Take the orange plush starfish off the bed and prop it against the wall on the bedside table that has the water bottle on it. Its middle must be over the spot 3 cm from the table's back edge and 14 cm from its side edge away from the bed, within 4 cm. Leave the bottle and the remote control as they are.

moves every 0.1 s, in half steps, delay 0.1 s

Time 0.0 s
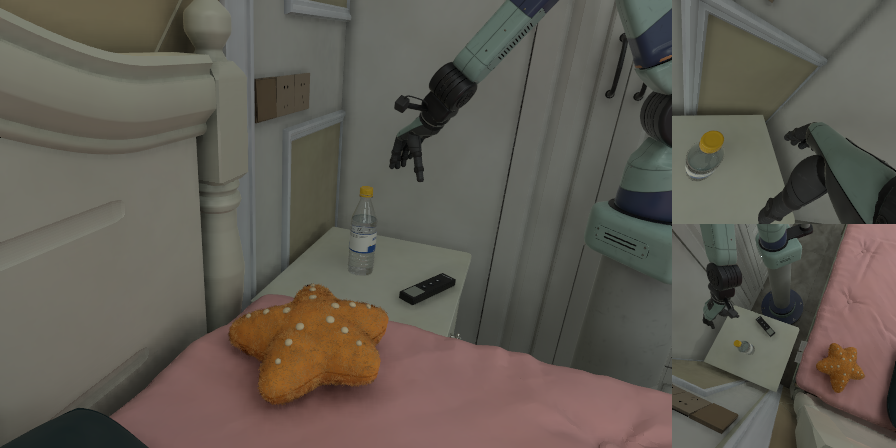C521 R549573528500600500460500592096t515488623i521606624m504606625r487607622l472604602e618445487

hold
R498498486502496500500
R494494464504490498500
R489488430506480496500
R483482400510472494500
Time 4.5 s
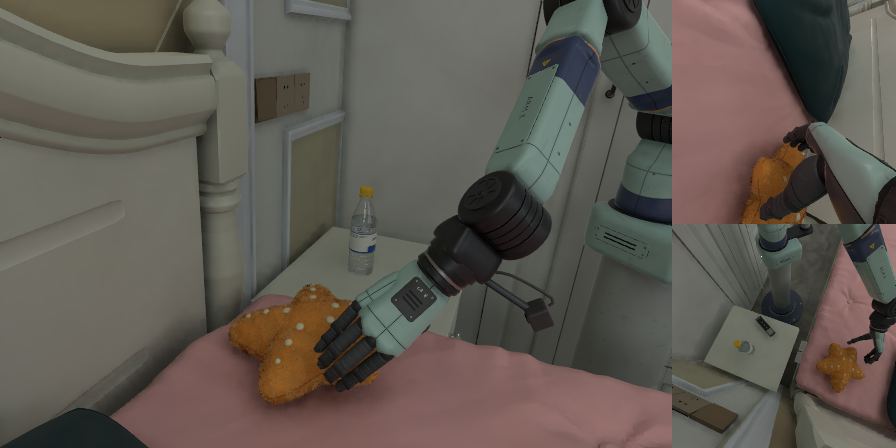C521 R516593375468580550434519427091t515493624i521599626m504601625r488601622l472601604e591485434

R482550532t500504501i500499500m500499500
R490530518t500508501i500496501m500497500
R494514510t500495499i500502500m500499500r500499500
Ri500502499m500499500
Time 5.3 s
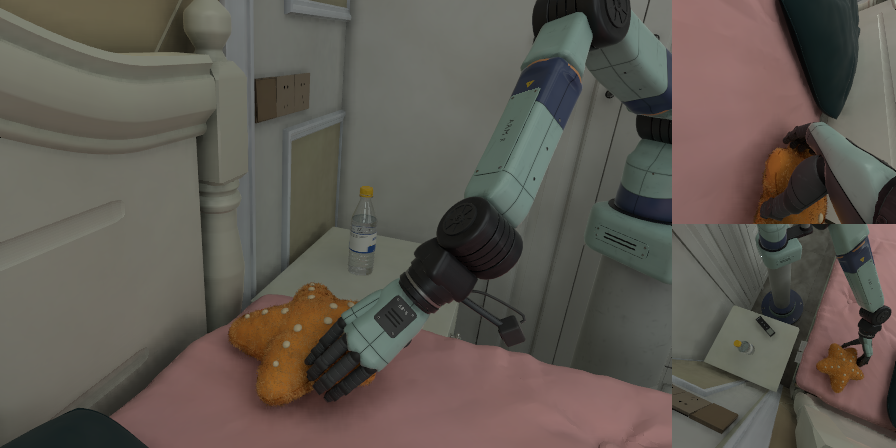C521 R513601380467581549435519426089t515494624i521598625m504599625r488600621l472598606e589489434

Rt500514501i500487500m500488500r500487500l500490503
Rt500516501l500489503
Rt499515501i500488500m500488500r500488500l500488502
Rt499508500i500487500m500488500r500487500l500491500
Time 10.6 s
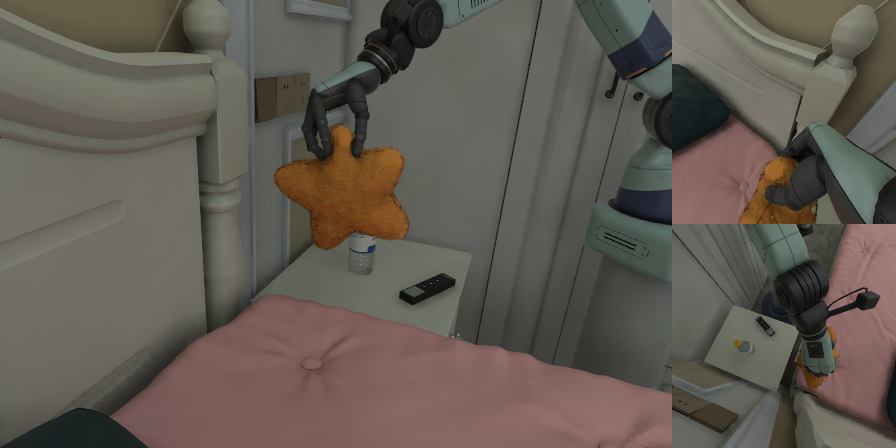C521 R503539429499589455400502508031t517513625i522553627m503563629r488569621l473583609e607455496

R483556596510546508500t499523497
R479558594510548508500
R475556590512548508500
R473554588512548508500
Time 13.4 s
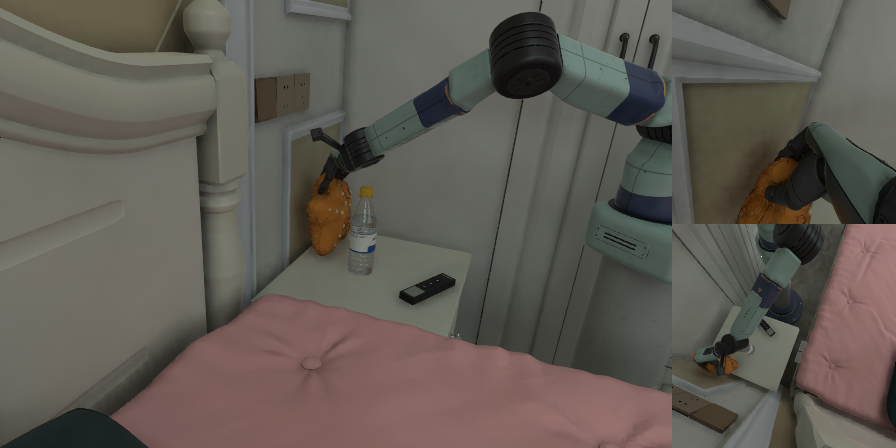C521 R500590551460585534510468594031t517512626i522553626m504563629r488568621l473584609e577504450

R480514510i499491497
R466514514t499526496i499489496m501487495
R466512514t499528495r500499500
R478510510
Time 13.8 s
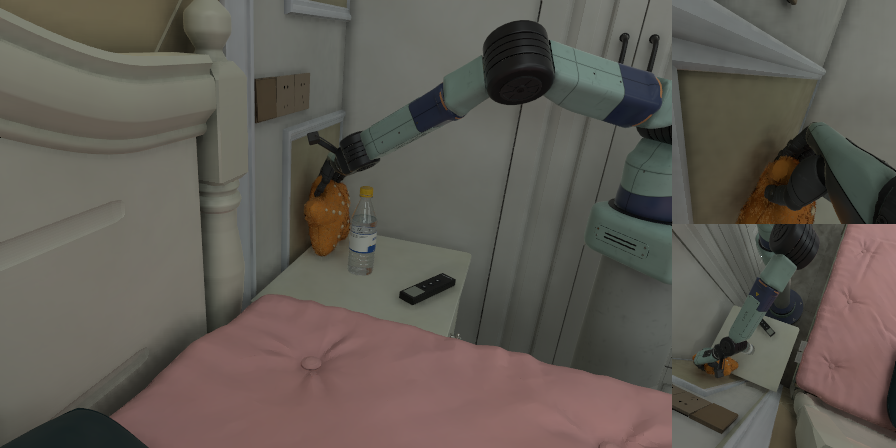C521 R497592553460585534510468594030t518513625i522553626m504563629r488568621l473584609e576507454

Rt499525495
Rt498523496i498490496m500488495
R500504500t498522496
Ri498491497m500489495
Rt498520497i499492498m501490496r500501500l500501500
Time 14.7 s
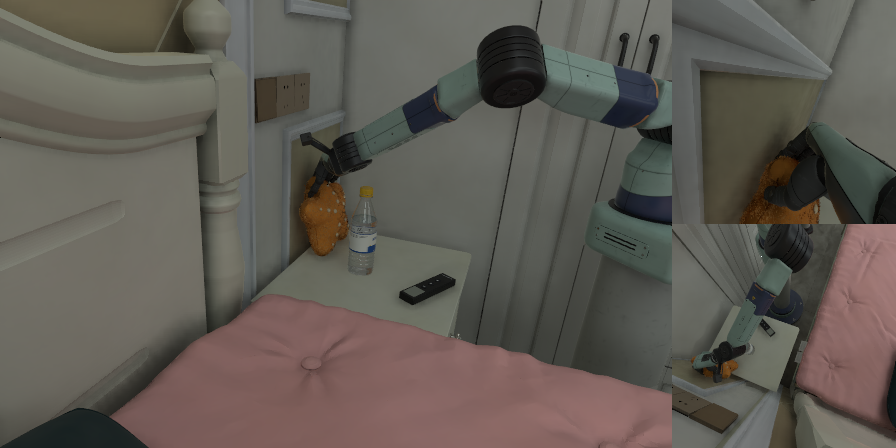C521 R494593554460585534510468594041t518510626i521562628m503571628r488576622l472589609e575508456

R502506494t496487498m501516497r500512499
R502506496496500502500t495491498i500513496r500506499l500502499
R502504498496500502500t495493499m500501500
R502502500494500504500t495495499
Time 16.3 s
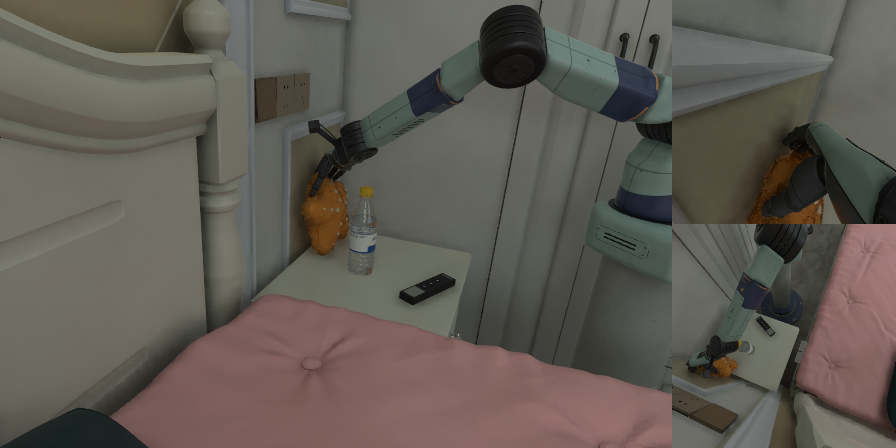C521 R495591555453586522512482598083t513497625i520595626m504596625r487596622l473597606e576500462

R504460500t501501499i501502499
R512448496t502500499
R534432488t502499500i500501500
R556420478
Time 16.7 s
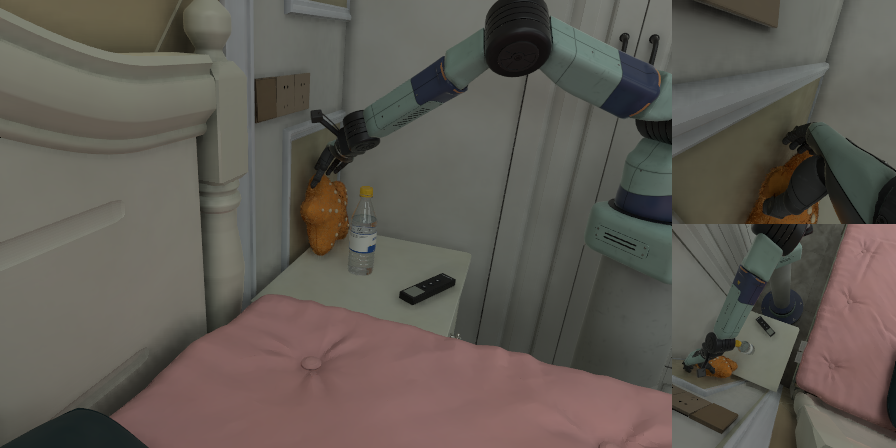C521 R495584555452585521513483598082t514499624i521596625m504596625r487596622l473597606e578495462

R580420469i500499500
R590430465i500499500
R584444467
R564460475e544444470
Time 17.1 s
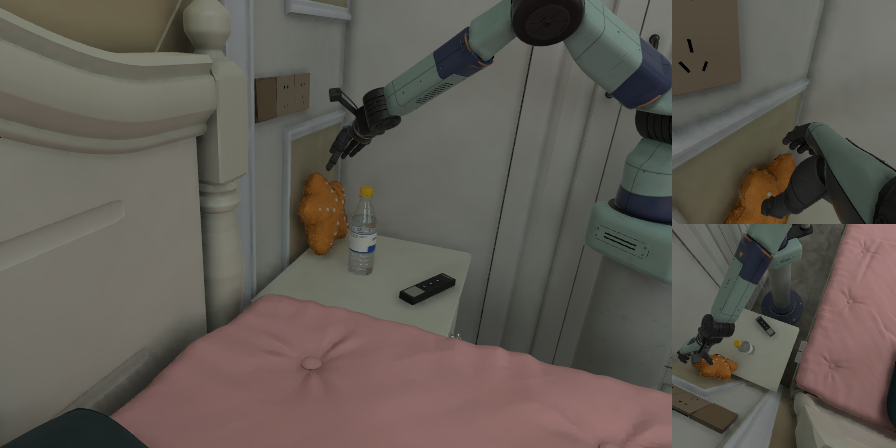C521 R507571550452585521512483598083t515497624i521596625m504596625r487596622l473597606e585482453

R538476486e528464488
Re514480498
hold
hold
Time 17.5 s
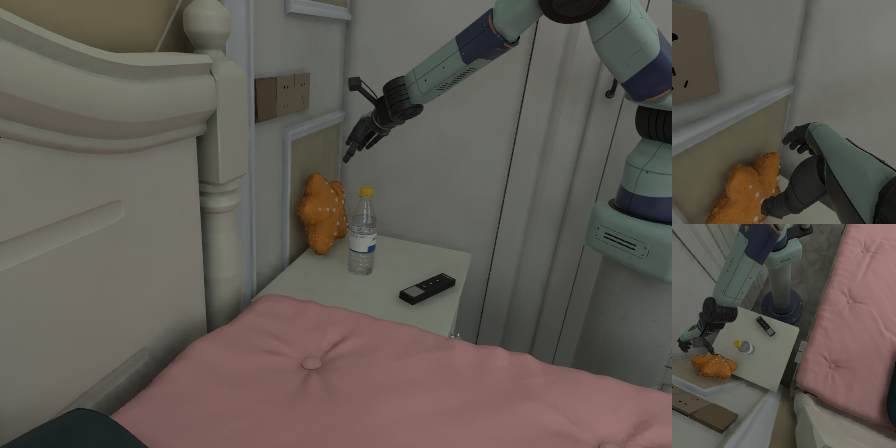C521 R515566547452585521512483598083t515497624i521596625m504596625r487596622l473597606e591474449

R500500500
hold
hold
hold
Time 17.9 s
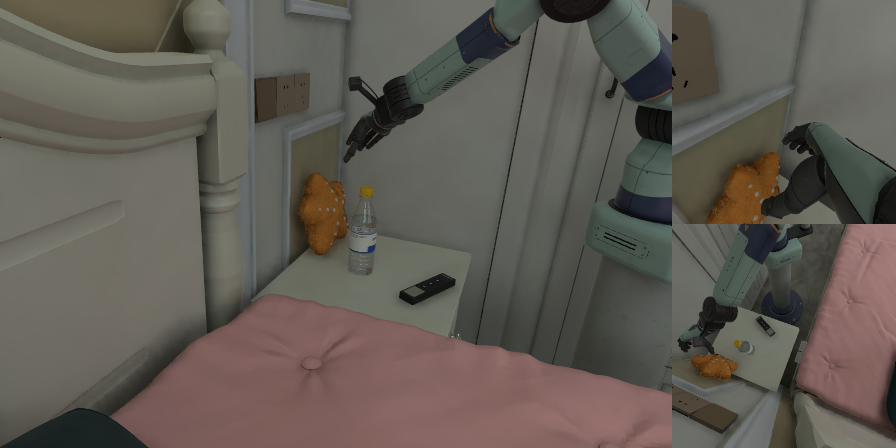C521 R515566547452585521512483598083t515497624i521596625m504596625r487596622l473597606e591474449

hold
hold
hold
hold
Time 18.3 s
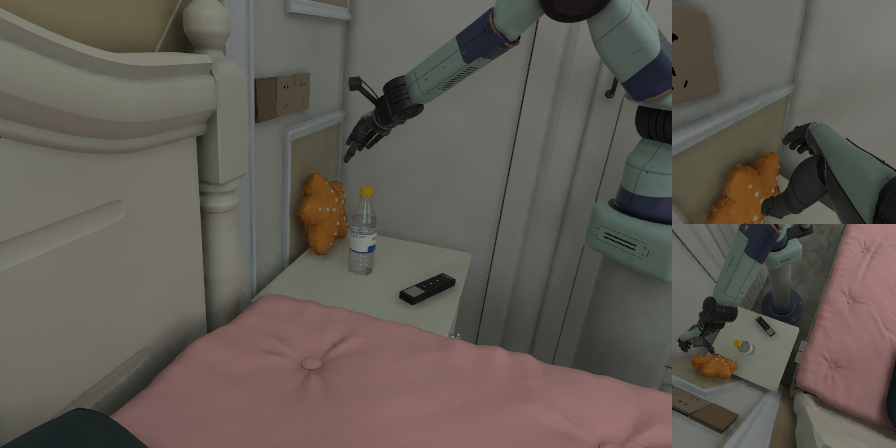C521 R515566547452585521512483598083t515497624i521596625m504596625r487596622l473597606e591474449

done
